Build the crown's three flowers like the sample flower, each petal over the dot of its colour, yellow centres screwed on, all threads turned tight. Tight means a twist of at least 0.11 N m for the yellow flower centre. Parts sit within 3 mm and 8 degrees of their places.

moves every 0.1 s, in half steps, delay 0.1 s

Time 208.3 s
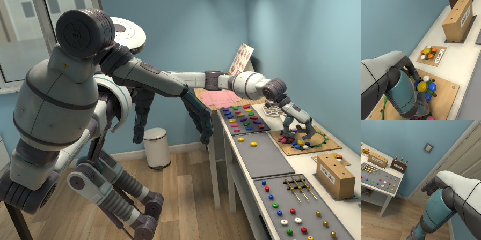C522 R486563386500600500599500485119t521486652i530630654m506630655e390594404 L613661550499600500414500551019t524470633i525414635m509446592e533612663

L414498530500424500500
L410500531502420500500e496516499
L408502531504418501500e502516482
L410500531504416501500e506518469
L408502531504416501500e510514461
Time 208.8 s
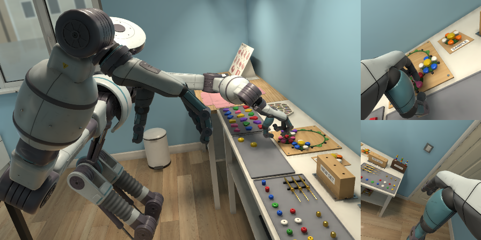C522 R486563386500600500599500485119t521486652i530630654m506630655e390594404 L590660558500600498401500484019t524470633i525414635m509446592e530616666

L408506531504418503500e516486460
L415512526504426503500e526442464
L425520526505434503500e531402467
L443526521505448503500e526410473
L462522515503462505500e515442476
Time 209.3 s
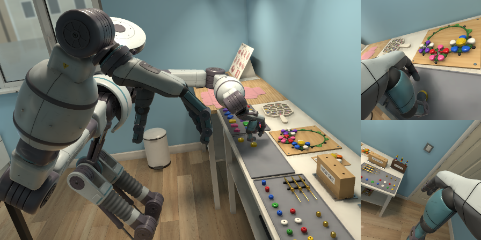C522 R486563386500600500599500485119t521486652i530630654m506630655e390594404 L569664566502600499433500426019t524470633i525414635m509446592e535608659

L480516508503480505500e507476485
Le504490491
hold
hold
L498500500500500502500
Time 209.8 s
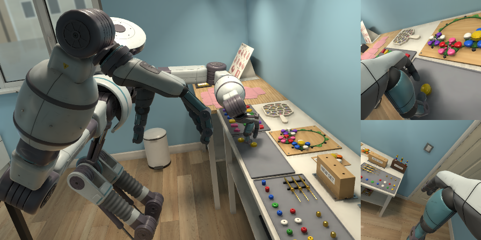C522 R486563386500600500599500485119t521486652i530630654m506630655e390594404 L565666567500600500443500418019t524470633i525414635m509446592e537600656

hold
hold
hold
L505508497e501494494
L507514495e504484493
L505522497e505474493
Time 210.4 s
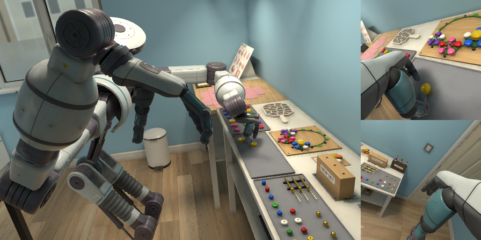C522 R486563386500600500599500485119t521486652i530630654m506630655e390594404 L565667567500600500443500418019t524470633i525414635m509446592e537600656

L502526500t500498500i500502500e505472493
L502520502t500495500i501505500e504474493
L500514502e503478496
Li501505500
Lt500502500i499500500
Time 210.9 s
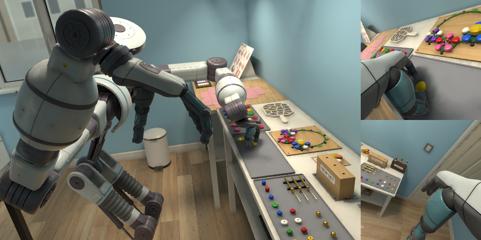C522 R486563386500600500599500485119t521486652i530630654m506630655e390594404 L566672567500600500443500418013t524466633i526418635m509446592e538593654

Lt500501499i500502499
Lt500499499i500503499m500500497
Lt500497499m500500496
Li500503499m500500496
Lt500497499m500500497
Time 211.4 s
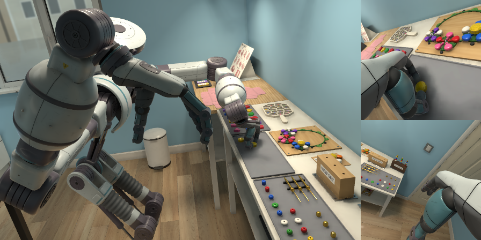C522 R486563386500600500599500485119t521486652i530630654m506630655e390594404 L566672567500600500443500418013t524466633i526420635m509446590e538593654

Li500504499m500500497
hold
hold
L502492500e500486498
L504482499e503466496
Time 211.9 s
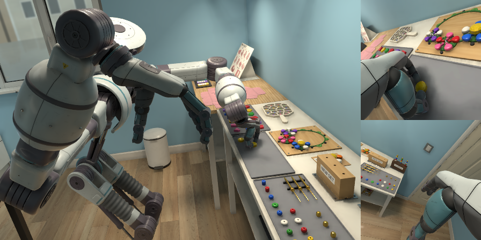C522 R486563386500600500599500485119t521486652i530630654m506630655e390594404 L566672567500600500443500418012t524466633i526420635m509446586e538593654

L521470498500488500500e505444483
L539464498500474500500t500496499i500504499m500499499e507430465
L568458497500458500500e507416444
L588462497502444500500t500495498i501506498m500499497e505414425
L601472496502436500500t500494498m500500497e503432413
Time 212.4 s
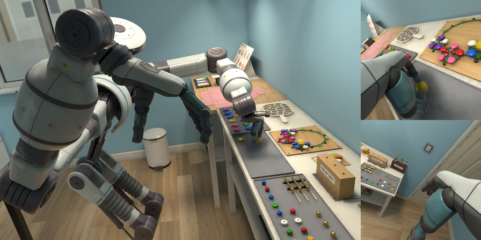C522 R485563386500600500599500485119t521486652i530630654m506630655e390594404 L574665567500600500458500409012t524466633i526421635m509445585e539578647

L605484496500434500500e504466407
L598500497500438498500t500492497i501508497m500500497e504498411
L592500498500444498500e502518417
L567514499500456498500
L545522501500470498500
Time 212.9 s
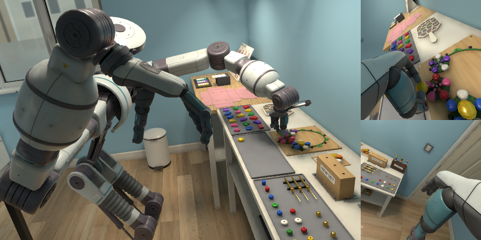C522 R486563386500600500599500485119t521486652i530630654m506630655e390594404 L600661565499600500514500401012t524465633i526421636m509445581e540571624

L522516500500486498500t501492497m500499499
hold
hold
hold
L500500500500500498500
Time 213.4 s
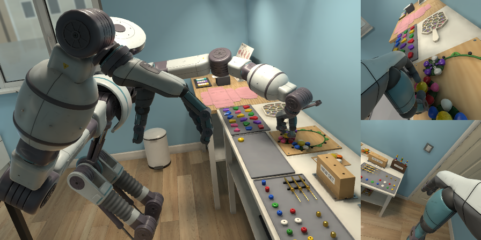C522 R486563386500600500599500485119t521486652i530630654m506630655e390594404 L605664566499600500527500404012t524465634i526421636m509444579e541577618

hold
hold
hold
hold
L500502500503500495500
L500506500506500489500
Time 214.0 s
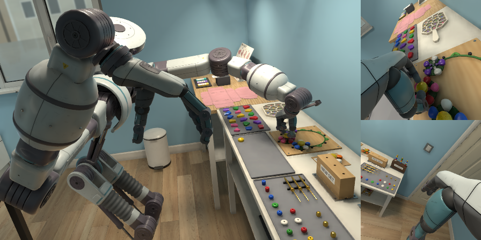C522 R486563386500600500599500485119t521486652i530630654m506630655e390594404 L605664566500600500527500404013t524465634i526421636m509444579e541577618

L498508500509500485500
L496506499509500485500
L498504498
hold
hold
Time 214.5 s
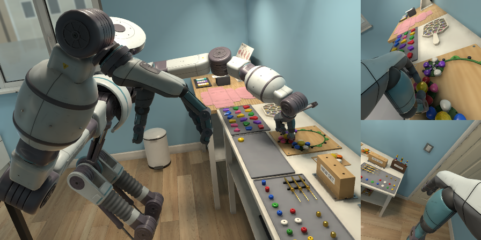C522 R486563386500600500599500485119t521486652i530630654m506630655e390594404 L606665566510599506527503404013t524465634i526421636m509444579e541576617

hold
hold
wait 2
L498500502
hold
L500502502
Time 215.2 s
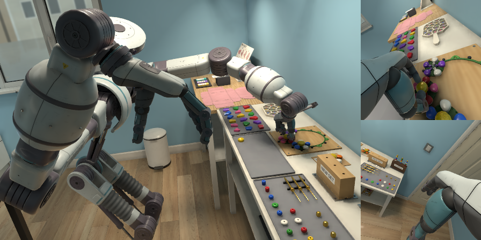C522 R486563386500600500599500485119t521486652i530630654m506630655e390594404 L605666566510599506528503404013t524465634i526421636m509444579e541576617

L500504500
L500506500
L500506500
L500504500
hold
hold
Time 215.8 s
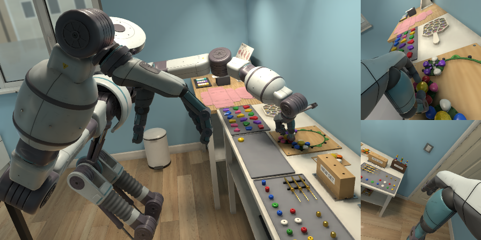C522 R485563386500600500599500485119t521486652i530630654m506630655e390594404 L605667566510599506528503404012t524465633i526421636m509444579e541577617

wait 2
L502504502495526513500
L505504503491554523500e500478533
L507504505494582519500
L505504505496600509500e496450571
L505504505497612504500
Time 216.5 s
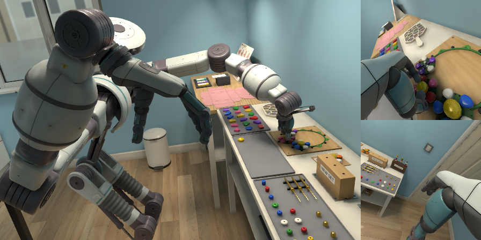C522 R485563386500600500599500485119t521486652i530630654m506630655e390594404 L606666566500600501484501401012t524465633i526421635m509444579e541573623

L505504503498614500500e489454596
L506504501498612500500
L506504501498612502500e482472600
L506504501498612502500
L506504501498612502500e475494603
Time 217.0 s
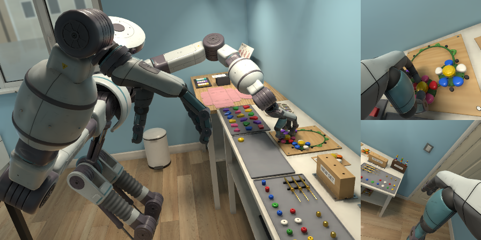C522 R485563386500600500599500485119t521486652i530630654m506630655e390594404 L607666567500600501408500462013t524466634i526421635m509444579e537562647

L506504501498606502500e476500589
L504504499498598502500e479494565
L504504499496582501500e485482534
L502504498496562501500
L502504500498550502500
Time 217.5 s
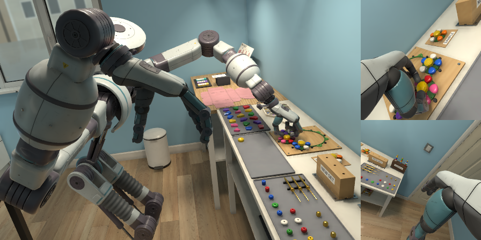C522 R486563386500600500599500485119t521486652i530630654m506630655e390594404 L608666567500600501411500545013t525466634i526421635m509444579e532559665

L502504500500544502500
L502504498500544502500
L502504498500544502500e501566535
L500504498498546502500e499596545
L500504498498548502500e498610538
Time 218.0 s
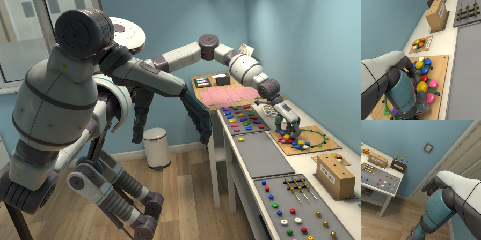C522 R485563386500600500599500485119t521486652i530630654m506630655e390594404 L608666566500600501437499577013t524466634i526421635m509444579e531564670

L500504498500548502500e500610522
L500504498500548502500e501602506
L501504496500558502500e505608485
L501504496500570502500e507612463
L501504496500578502500e513608437
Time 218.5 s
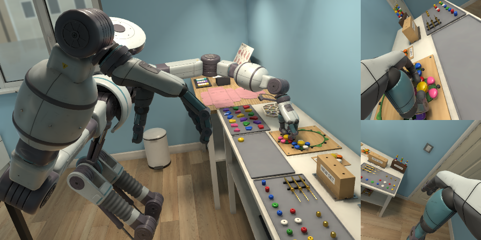C522 R485563386500600500599500485119t521486652i530630654m506630655e390594404 L609666566501600500480500598013t525466634i526421635m509444579e531591674

L499504496500588502500e521584406
L497504495501598504500
L495504493501588504500
L495504493502568502500t501494498i501506498
L496502497502542502500t500498499i500502499
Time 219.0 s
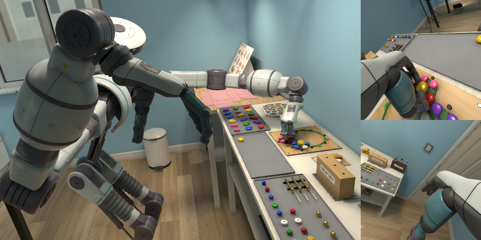C522 R486563386500600500599500485119t521486652i530630654m506630655e390594404 L608666565500600499555501584013t525466634i526421635m509444579e536608652

L498502500504520501500t499500500i500499500
L500500502504498501500t500501500
L500500502502478500500t500502500i500499500
L501498504500444500500t500502500i500498500e487504577
L501494504500414500500t500503500i500497500
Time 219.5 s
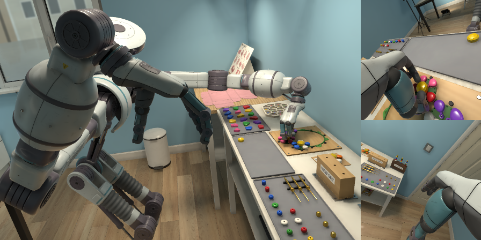C522 R486563386500600500599500485119t521486652i530630654m506630655e390594404 L608666565500600500556500583014t525467634i526420635m509444579e538608646

L501492506500406500500t500504500i499494500m500501504e468494618
L499494504498412498500t499502500m500500507e471478602
L500496502498418498500m500500507
L498498502496424499500m500500507e478470569
L498500502496432499500m500501506
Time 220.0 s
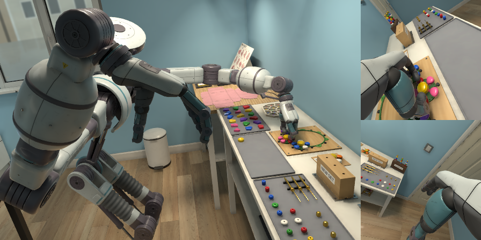C522 R485563386500600500599500485119t521486652i530630654m506630655e390594404 L608665566499600502481498598021t524470634i525414635m509444586e531604671

L500500502498436498500m500501505
L500500502498436498500e493454525
L498498502498438498500
L498498502500438498500m500500501
L498502502500438498500
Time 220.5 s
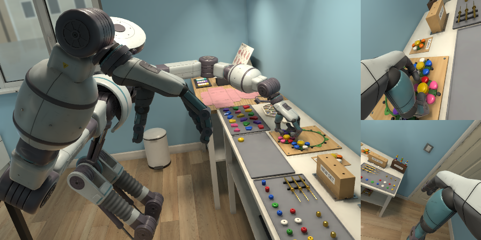C522 R486563386500600500599500485119t521486652i530630654m506630655e390594404 L608665566499600500430500572020t524470634i525414635m509445592e528594680

L498500500500434498500e506490489
L498500502502426498500
L498498500502420498500
L496500499502408498500e524506442
L498500500502396500500
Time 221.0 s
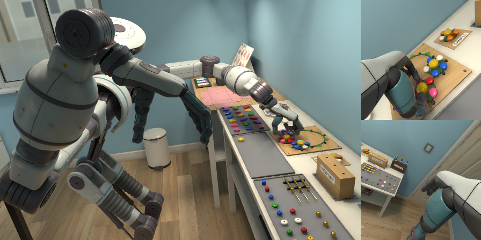C522 R486563386500600500599500485119t521486652i530630654m506630655e390594404 L607665567499600499401500514020t524470634i525414635m509445593e530594676

L496500497504388499500e535510397
L496502497504384499500
L497500495504382499500e529520375
L495502495505384503500e526496371
L493502495505384503500e522454368
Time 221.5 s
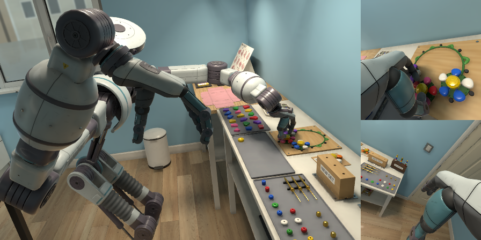C522 R486563386500600500599500485119t521486652i530630654m506630655e390594404 L607666567500600498437498422020t524470634i525414635m509445593e538598653

L495500495506384501500e516430367
L499496496506396501500e507442383
L499500496504418503500t500499500e499468412
L498504498502448502500i500501500
L500506500t500497499i500503499m500500499
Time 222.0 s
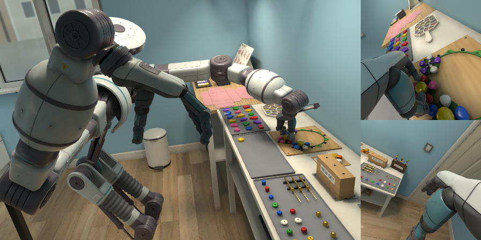C522 R485563385500600500599500485119t521486652i530630654m506630655e390594404 L606666566500600500520500402020t524470634i525414635m509445593e541587624

L500508502502494502500t500498500i500502500m499500500
Lt500499499m500501500
L498502498500500500500t501497499i501503499m500500497
Lt500501500i500501500m501500500
Lt500499500i500503500m500500499
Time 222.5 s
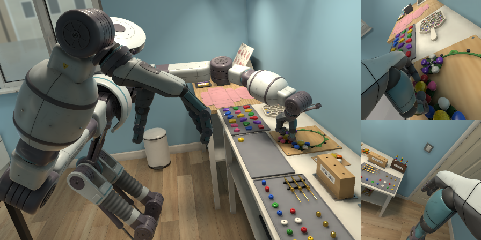C522 R486563386500600500599500485119t521486652i530630654m506630655e390594404 L606667566500600500526500403015t524467633i526417635m508446591e541588621

Lt500501501i500499501m500500502
hold
L500500500t500498500i500499500
Lt500495500
hold
Lt500500499i500502499
Lt500499499i500504499m500500498
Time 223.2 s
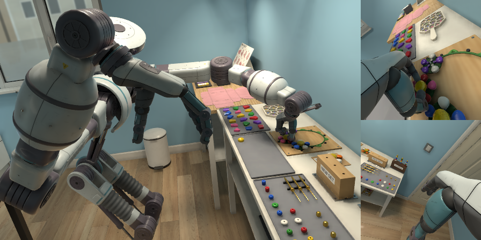C522 R486563386500600500599500485119t521486652i530630654m506630655e390594404 L606667566500600500525500403013t524465633i526417635m509446593e541588621

Lm500500496
L500500500500502500500
L500500500500506500500t500497499m500500496
L500500500500518500500i500503499m500500497e500484512
L500500502500534500500m500500497
L502500502500560500500
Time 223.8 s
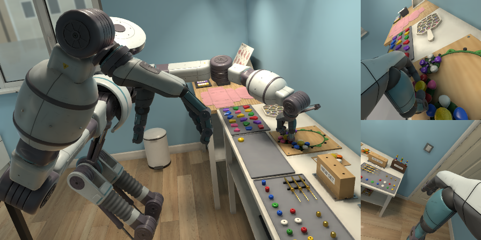C522 R486563386500600500599500485119t521486652i530630654m506630655e390594404 L606667566500600500516500401012t524465633i526418635m509446587e541587622

L501502504500588500500e498458569
L501500504498606502500
L501500504498610502500e491454598
L504502503498612500500e486458601
L504502503498612500500
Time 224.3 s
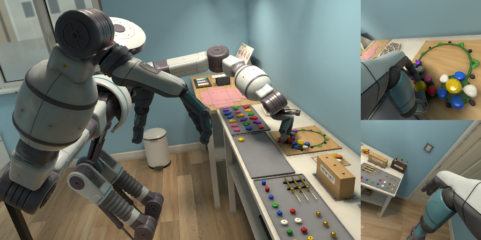C522 R485563386500600500599500485119t521486652i530630654m506630655e390594404 L606667567499600501437500423012t524465633i526418635m509446586e540577639

L504500503498612502500e476480609
L504500501496612501500e473486605
L504502499496608501500
L504502501496600501500e474502580
L506502501496590501500e480484551
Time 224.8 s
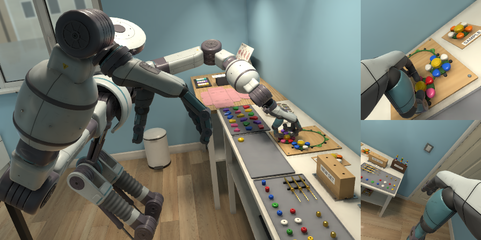C522 R485563386500600500599500485119t521486652i530630654m506630655e390594404 L607667567500600502401499512012t524465633i526418635m509446586e534571665

L504502499496572501500
L504502499496558501500e493492517
L504504499498550502500
L504504499498548502500
L504504499498548502500
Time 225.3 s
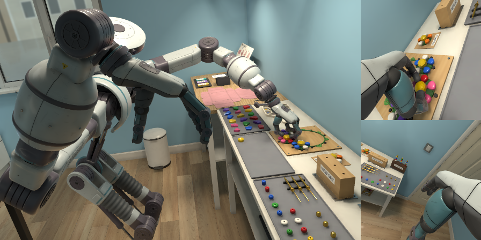C522 R485563386500600500599500485119t521486652i530630654m506630655e390594404 L607667566501600501425500566012t524465633i526418635m509446586e531568672

L504504499498548502500e501564516
L504504499499548504500e498590520
L504504499499548504500e500600510
L503504496498552502500e500600498
L503504496498562502500e502606480
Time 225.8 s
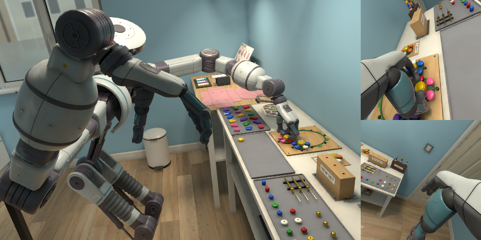C522 R485563386500600500599500485119t521486652i530630654m506630655e390594404 L608667566500600501461499592012t524465633i526419635m509446586e531585676

L503504496500572502500e507610455
L503504496499580504500e513604425
L501504496501590504500t500497499e523576394
L499506496501596504500
L497504495501584504500
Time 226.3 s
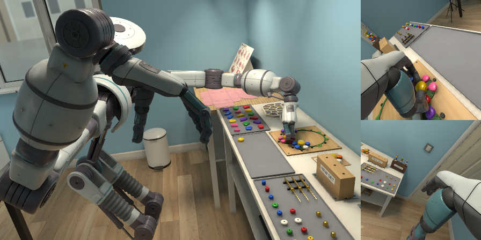C522 R486563386500600500599500485119t521486652i530630654m506630655e390594404 L608667565501600499532500595012t524465633i526419634m509446586e533609663

L497504495502562502500i500502500
L498502498504538503500t500499500i500501500
Lt500501500i500499500
L500498500502494502500
L500496502502472500500t500501500i500498500e494498540
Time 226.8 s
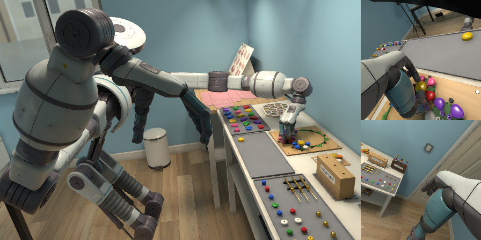C522 R486563386500600500599500485119t521486652i530630654m506630655e390594404 L608667565500600500566500575013t524465633i526419634m509446586e538609644

L501494504502438500500t500502500i500498500
L501492504500410500500t500504500i499497500m500500503e473504617
L501492504498404500500i499497500m500500505e468494618
L499492504498410498500m500500505e469478604
L500496502496416497500i500499501m500500504e473474586
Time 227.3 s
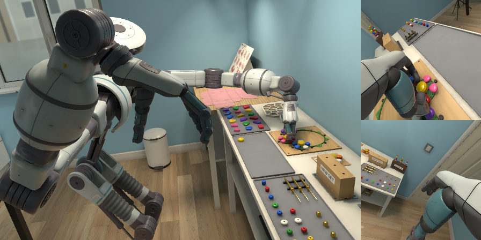C522 R486563386500600500599500485119t521486652i530630654m506630655e390594404 L608665566499600502507498600019t524469633i525415635m509446589e533609664

L498500502496426497500
L498500502496434499500
L500498502498436500500m500500501e489470535
L500500502498436498500e495458524
L498498502500436498500
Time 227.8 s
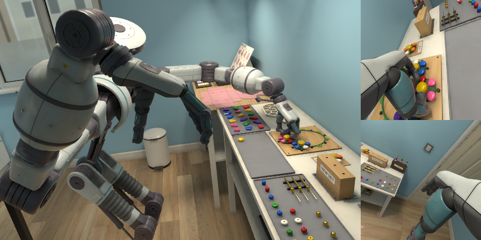C522 R486563386500600500599500485119t521486652i530630654m506630655e390594404 L608665566499600500446499584019t524470633i525414635m509446593e528602679

L498498502500436498500
L498500502500436498500
L500500502500430498500e507494487
L498500502500422498500
L498498500502416498500
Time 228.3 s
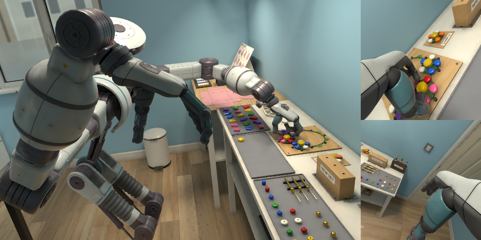C522 R486563386500600500599500485119t521486652i530630654m506630655e390594404 L607665567499600499407500538019t524470633i525414635m509446593e529597680

L496502499502404500500e528508432
L496500497504392499500
L496500497504386499500e536512389
L496500497504384501500
L496502497506384501500e527512375
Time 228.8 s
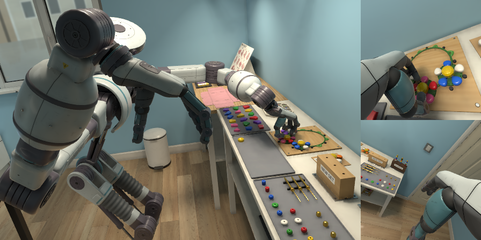C522 R486563386500600500599500485119t521486652i530630654m506630655e390594404 L607665567500600498414499449019t524470633i525414635m509446593e535600662

L495504495505384503500e526468369
L495500495506384501500e522426370
L497496495506386501500e513416374
L497498495504404503500e508436389
L499500496502428502500t500499501i500502500e501468423
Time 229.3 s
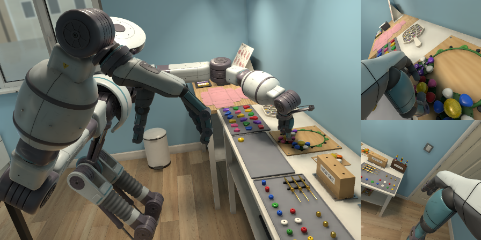C522 R485563386500600500599500485119t521486652i530630654m506630655e390594404 L606666566501600499500499400019t524470633i525414635m509446593e541591632

L500506500502460502500t500499500i500502499
L500506500t500497500i500504499m500500498
L498506500t500498500i500501500m500499500
Lt500498500i500502500m500500499
L500500500i500499500m500500501
